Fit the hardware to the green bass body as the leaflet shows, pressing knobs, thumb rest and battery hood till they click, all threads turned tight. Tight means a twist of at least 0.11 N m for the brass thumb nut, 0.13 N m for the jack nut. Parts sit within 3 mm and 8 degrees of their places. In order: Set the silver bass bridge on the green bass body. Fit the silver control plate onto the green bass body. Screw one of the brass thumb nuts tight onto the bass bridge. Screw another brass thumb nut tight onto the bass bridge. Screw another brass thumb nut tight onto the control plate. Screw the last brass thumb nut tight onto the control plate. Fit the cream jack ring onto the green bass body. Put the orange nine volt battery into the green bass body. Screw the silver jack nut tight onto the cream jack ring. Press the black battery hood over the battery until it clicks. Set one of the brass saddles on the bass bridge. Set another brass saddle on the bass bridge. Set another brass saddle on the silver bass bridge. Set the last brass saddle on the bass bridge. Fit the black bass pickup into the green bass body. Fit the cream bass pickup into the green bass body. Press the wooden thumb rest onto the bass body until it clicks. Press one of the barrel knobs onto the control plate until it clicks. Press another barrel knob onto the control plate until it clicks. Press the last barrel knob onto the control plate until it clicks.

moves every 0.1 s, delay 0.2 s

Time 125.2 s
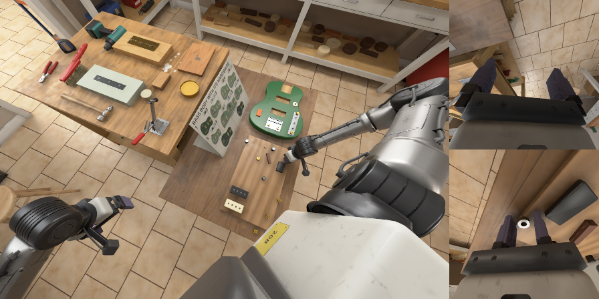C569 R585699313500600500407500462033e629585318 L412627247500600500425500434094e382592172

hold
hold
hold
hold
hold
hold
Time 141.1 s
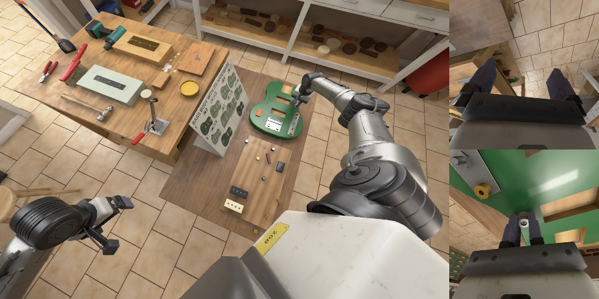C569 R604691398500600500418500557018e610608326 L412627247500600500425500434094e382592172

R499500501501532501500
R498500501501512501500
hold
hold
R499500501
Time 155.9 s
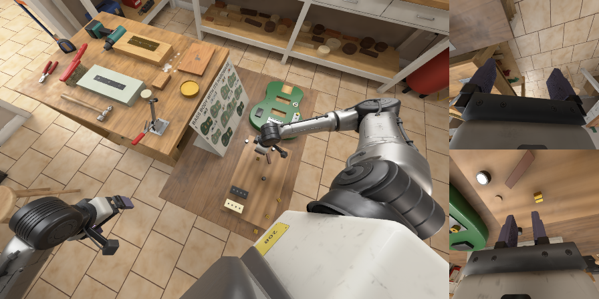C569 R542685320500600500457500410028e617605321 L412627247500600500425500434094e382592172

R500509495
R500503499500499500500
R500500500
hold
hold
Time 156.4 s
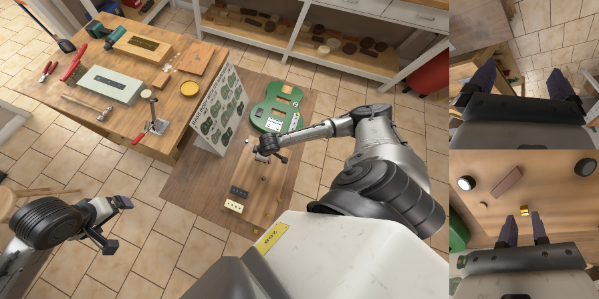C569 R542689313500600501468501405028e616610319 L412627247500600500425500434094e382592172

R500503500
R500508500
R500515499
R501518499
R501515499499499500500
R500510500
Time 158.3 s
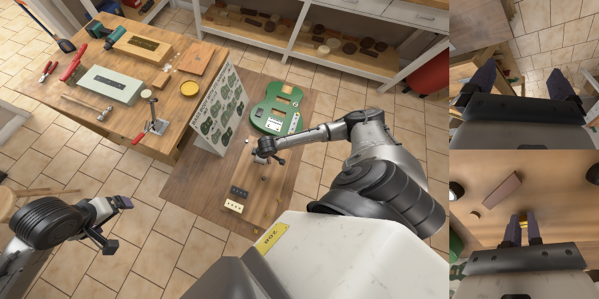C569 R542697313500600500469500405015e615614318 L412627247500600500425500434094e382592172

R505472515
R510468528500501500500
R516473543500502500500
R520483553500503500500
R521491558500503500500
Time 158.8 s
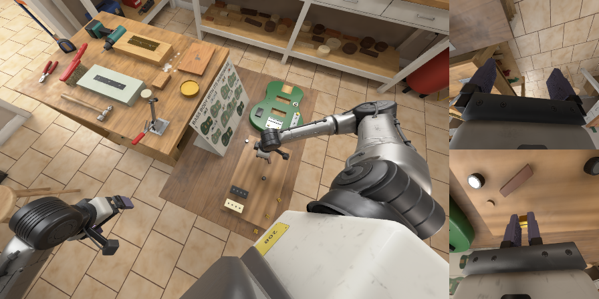C569 R544686319500600500469500405015e618605321 L411627247500600500425500434094e382592172

R521496558500503500500
R521497558501503500500
R521498557501503500500
R520501555
R518506548500502499500
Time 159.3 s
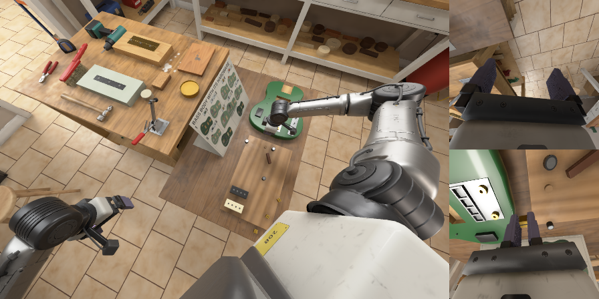C569 R555681349500600499463499407015e620593325 L411627247500600500425500434094e382592172

R512510533
R506513517
R502510506
hold
hold
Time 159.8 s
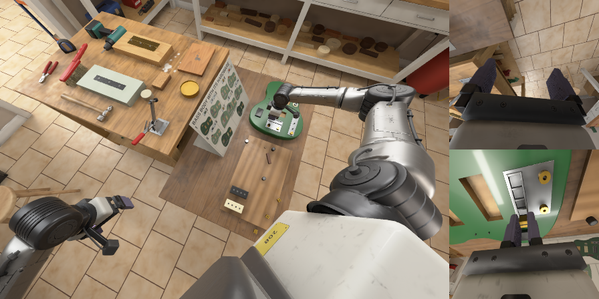C569 R563685371500600500461500408015e617597326 L411627247500600500425500434094e382592172

hold
hold
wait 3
R501502499
R501505499500501500500
R501505499
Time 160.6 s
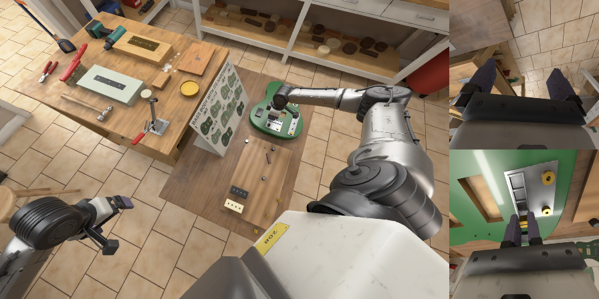C569 R563686371500600500461500408015e616597326 L412627247500600500425500434094e382592172

R500504500
R500504500
R500504500
R500504500
R500504500
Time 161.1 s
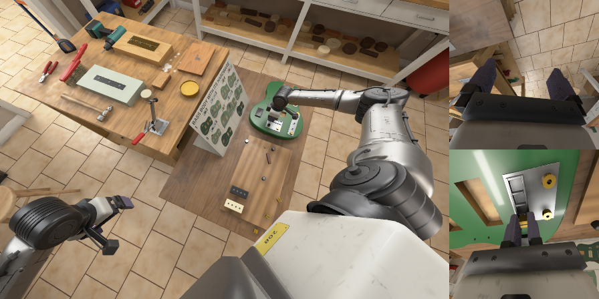C569 R563688371500600500460500408015e616599326 L412627247500600500425500434094e382592172

hold
hold
R500501500500500500510
R500501500500500500508
hold
hold
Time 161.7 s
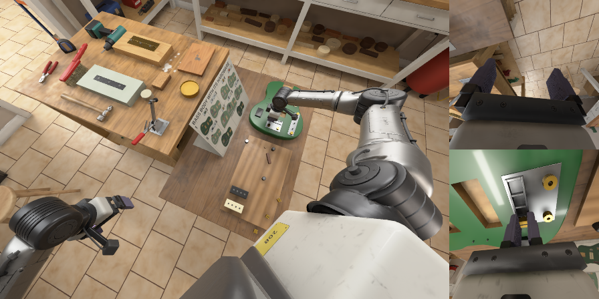C569 R563689371500600500460500408015e616600326 L412627247500600500425500434094e382592172

hold
hold
hold
hold
R500491498
R500483494
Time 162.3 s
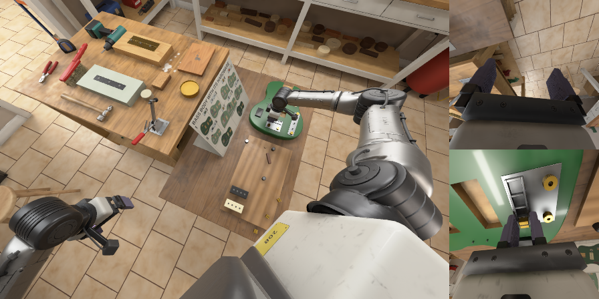C569 R563690371500600500460500408023e615600326 L411627247500600500425500434094e382592172

R501482479500497500500
R501485461500494500505
R502491448500491500500
R502496444500489500500
R501500442499488501500
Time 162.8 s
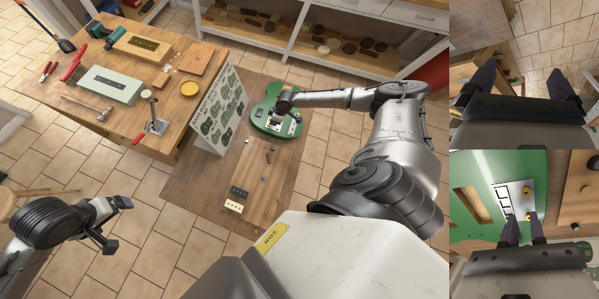C569 R564682359501600500465501406023e621591325 L412627247500600500425500434094e382592172

R501501443499487501500
R502501443499486500500
R502501443500485500500
R501502444500484500500
R501502444500484500500
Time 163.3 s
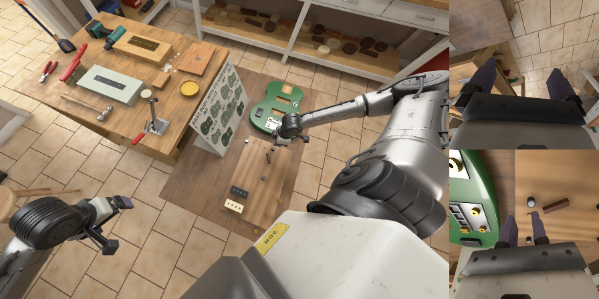C569 R565682328500600500489500401028e626582323 L411627247500600500425500434094e382592172

R501501444499485500500
R501501444499485500500
R502501444500485500500
R501502443500485500500
R501502443500486500500e500530487
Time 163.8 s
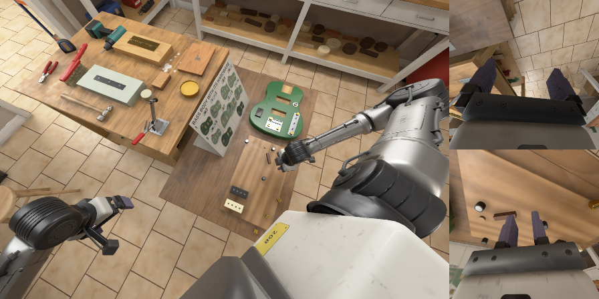C569 R565682298500600500518500402028e628587320 L412627247500600500425500434094e382592172

R501503444500488500500
R501506447500490500500
R502509452500492499500
R501512467500494500500
R500514483
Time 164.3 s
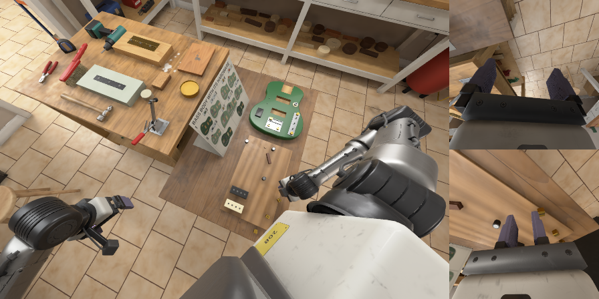C569 R566684268500600500540500409028e628603311 L412627247500600500425500434094e382592172

R501509495499499500500
R500503499
hold
hold
hold
R500504501
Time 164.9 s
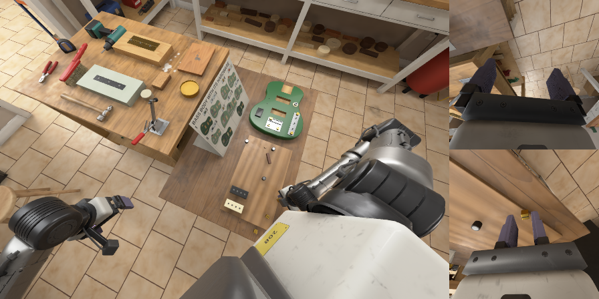C569 R566689261500600500544500410028e628611305 L412627247500600500425500434094e382592172

R501508500
R501514499
R501518499
R500516500
R500510500
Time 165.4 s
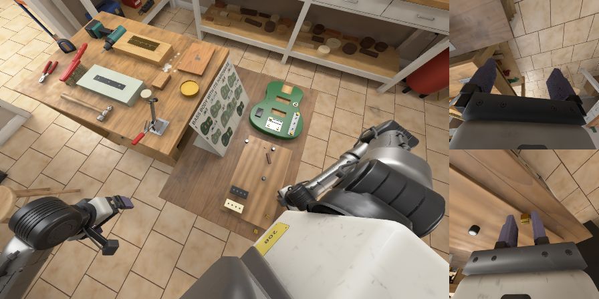C569 R567693261500600500544500410028e628612304 L412627247500600500425500434094e382592172

R500505501501499499500
hold
R500500500500500500500
R500500500500500500472
R500500500500500500500
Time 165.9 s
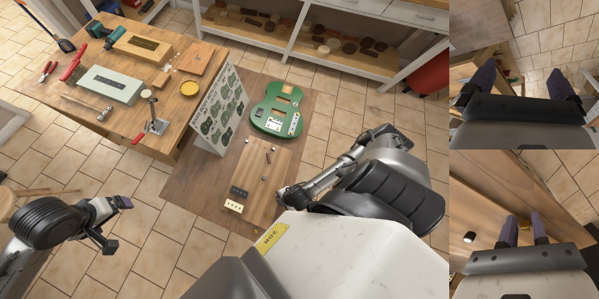C569 R567697261500600500545500411028e627615303 L411627247500600500425500434094e382592172

hold
hold
hold
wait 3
R500491500
R500481503
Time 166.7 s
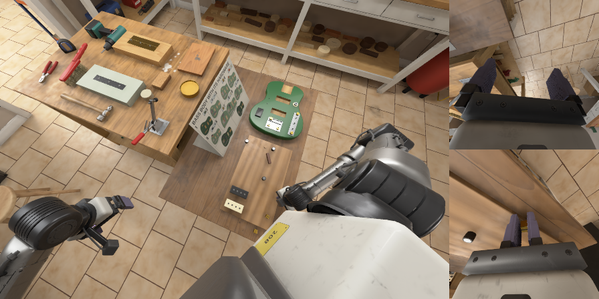C569 R567697261500600500545500411015e627615303 L411627247500600500425500434094e382592172

R501471515500502500500
R502467528500505500500
R502473543500508500500
R501483553500510500500
R501491557500512500500
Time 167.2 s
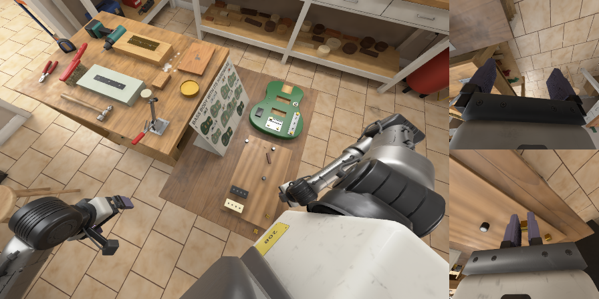C569 R567686267500600500542500409015e629606309 L411627247500600500425500434094e382592172

R502496557500513500500
R503499557500514500500
R502499557500515501500
R502498558501516501500
R502498557501516500500
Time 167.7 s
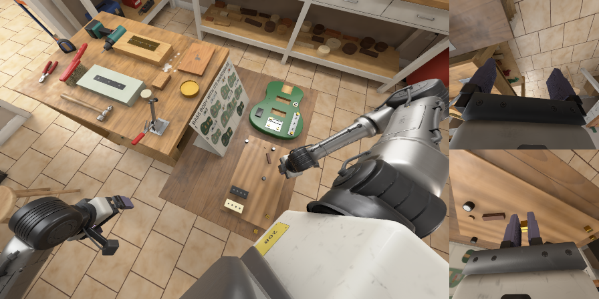C569 R568681297501600500520500402015e628585320 L412627247500600500425500434094e382592172

R502499556500516500500
R502499556500516500500
R502499557500515500500
R502499557500514500500
R502499557500514500500
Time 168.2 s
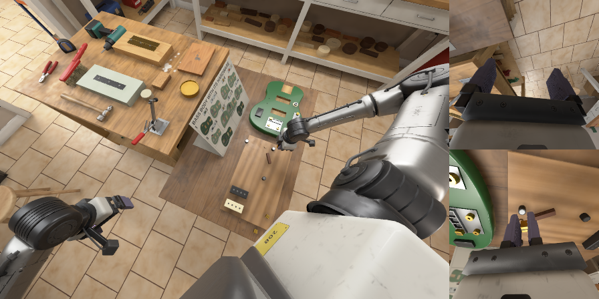C569 R569680328500600500490500401015e627577322 L411627247500600500425500434094e382592172

R502500557500513500500
R502504554501511499500
R502508548501509499500
R501512532500506500500
R501514516500503500500
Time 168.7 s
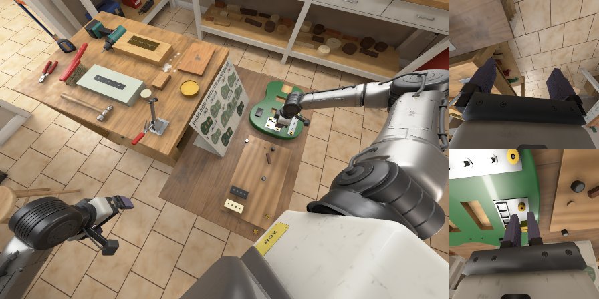C569 R570681359500600500466500406015e624584324 L412627247500600500425500434094e382592172

R501510505
R500504501
hold
hold
hold
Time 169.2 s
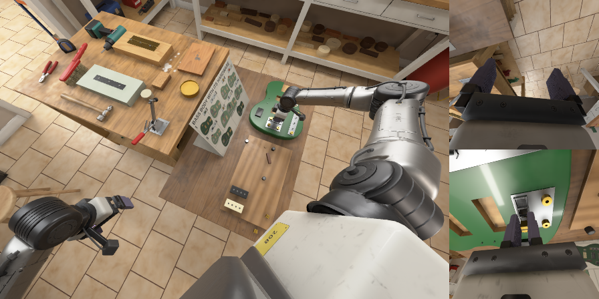C569 R570686368500600500460500408015e621592325 L411627247500600500425500434094e382592172

hold
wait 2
R501502500
R501504500
R500505499
R500505500
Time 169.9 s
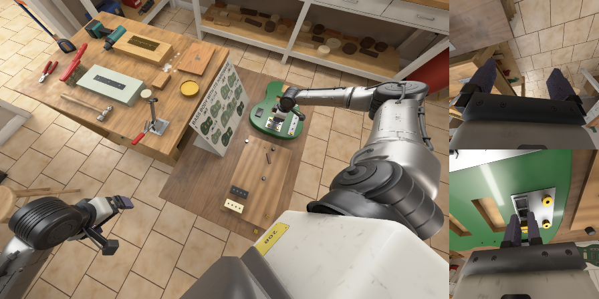C569 R571686368500600500460500408015e620592325 L411627247500600500425500434094e382592172

R500504500
R500503500
R500504500
R500504500
hold
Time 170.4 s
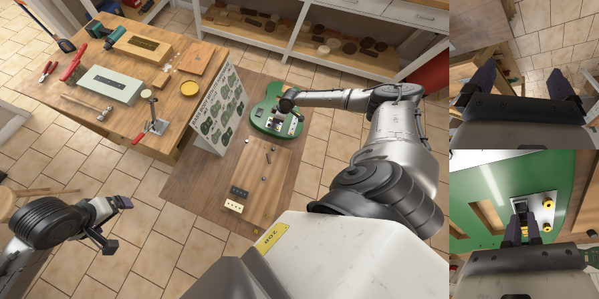C569 R570688368500600500460500408015e620594325 L411627247500600500425500434094e382592172

hold
R500500500500501500510
R500500500500501500508
R500500500500500500500
hold
hold
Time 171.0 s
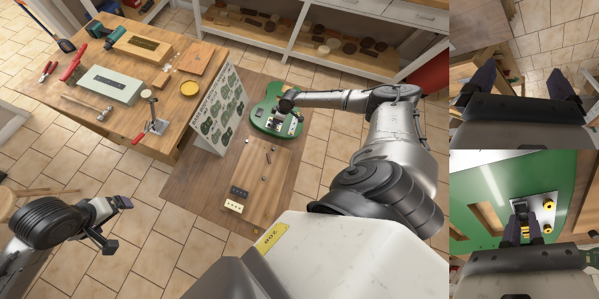C569 R570689368500600500460500409023e620594325 L411627247500600500425500434094e382592172

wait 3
R500491498
R499482492500499500500
R496481476500495500500
R493485458500491500505
R491492446500487500500
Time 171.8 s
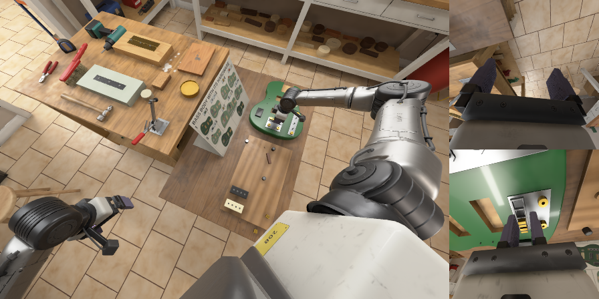C569 R570684365500600500461500408023e621591325 L411627247500600500425500434094e382592172

R490497443500485500500
R490500442500482500500
R490501443499481500500
R490501444499480500500
R490501444500479500500
